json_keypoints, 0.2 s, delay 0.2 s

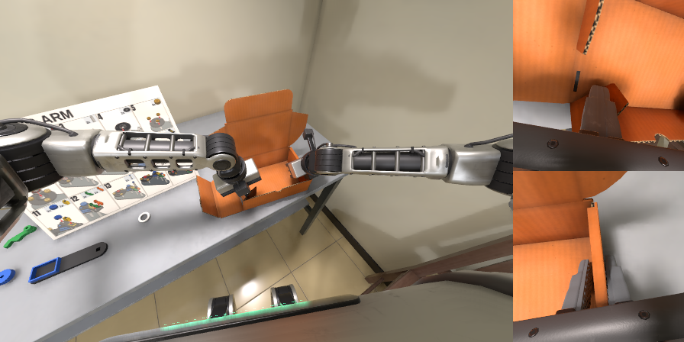R 486 -199 26, 62 9 -78, 28 -96 10, 17. L 388 -19 45, 11 -22 -97, 20 -95 24, 0. Base. Head -8 52. Camera 112 -10 493, 62 -9 -78, -14 -99 0
{"right": {"points": [411.6, -210.2, 120.1, 480.5, -181.1, 24.5, 490.8, -216.7, 28.3]}, "left": {"points": [373.9, 7.4, 161.4, 389.6, -29.0, 47.7, 385.6, -10.0, 42.8]}, "base": [0.0, 0.0, 0.000], "head": [-0.139, 0.902]}

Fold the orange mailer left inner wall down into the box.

{"right": {"points": [406.1, -205.0, 97.5, 478.5, -176.9, 4.3, 487.9, -211.2, 8.1]}, "left": {"points": [353.4, -11.1, 155.9, 370.3, -53.6, 44.5, 366.4, -34.9, 38.6]}, "base": [0.0, -0.1, 0.000]}
